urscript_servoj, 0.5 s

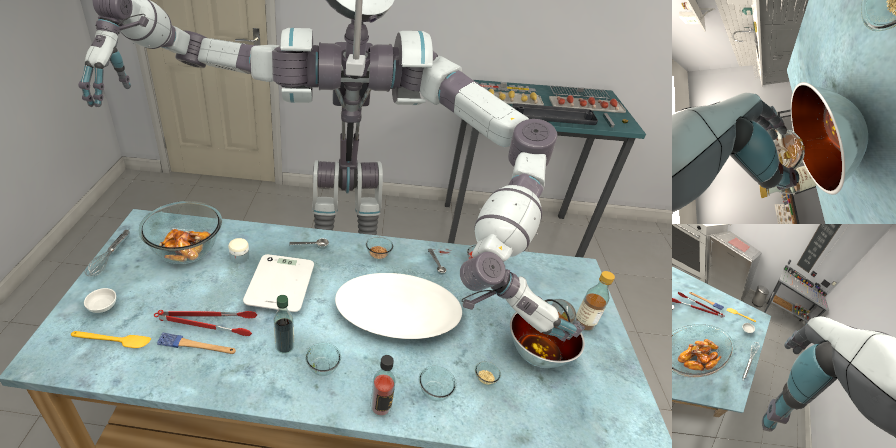R joints 111 131 -67 116 94 -86 5, 192 -740 449, 1 0 -100, 94 -34 1, 119, tips 21 -14 152, 30 130 154, 6 130 155. L joints 89 39 -101 72 28 -100 45, 784 494 127, -40 76 -51, -89 -46 1, 70, tips 21 -13 153, 30 -102 154, 6 -104 154. Torso joints 562. Base. Camera 1627 -103 1060, -79 3 -61, 2 100 3
servoj([1.9356, 2.2824, -1.1652, 2.0240, 1.6461, -1.4933, 0.0804]) # right
rq_move(0) # right
set_thumb([0.021, -0.014, 0.152]) # right
set_index([0.030, 0.130, 0.154]) # right
set_middle([0.006, 0.130, 0.155]) # right
servoj([1.5528, 0.6799, -1.7676, 1.2537, 0.4896, -1.7368, 0.7813]) # left
rq_move(106) # left
set_thumb([0.021, -0.013, 0.153]) # left
set_index([0.030, -0.102, 0.154]) # left
set_middle([0.006, -0.104, 0.154]) # left
set_torso([0.562])
set_base([0.000, 0.000, 0.0000])

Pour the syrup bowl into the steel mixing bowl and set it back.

servoj([1.5532, 0.6808, -1.7668, 1.2547, 0.4897, -1.7365, 0.7813]) # left
rq_move(137) # left
set_thumb([0.020, -0.032, 0.151]) # left
set_index([0.029, -0.092, 0.154]) # left
set_middle([0.006, -0.097, 0.153]) # left
set_base([0.000, 0.000, -0.0001])
